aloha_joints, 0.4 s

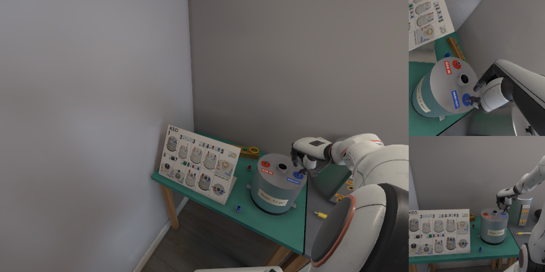R joints 46 -10 127 39 44 -107, 478 -266 259, 15 -21 -97, 97 21 10, 6, tips 22 47 177, 22 87 179, 9 62 100, -14 59 89, -31 57 80. Torso joints 467. Base. Camera 27 152 787, 79 -3 -61, -4 -100 0
[0.796, -0.170, 2.210, 0.674, 0.770, -1.864, 0.05, 0.022, 0.047, 0.177, 0.022, 0.087, 0.179, 0.009, 0.062, 0.100, -0.014, 0.059, 0.089, -0.031, 0.057, 0.080, 0.467, 0.000, 0.000, 0.000]

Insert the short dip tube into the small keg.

[0.622, -0.022, 2.041, 0.571, 0.701, -1.592, 0.04, 0.022, 0.047, 0.177, 0.022, 0.086, 0.178, 0.009, 0.062, 0.105, -0.014, 0.059, 0.092, -0.030, 0.057, 0.083, 0.467, 0.000, 0.000, 0.000]
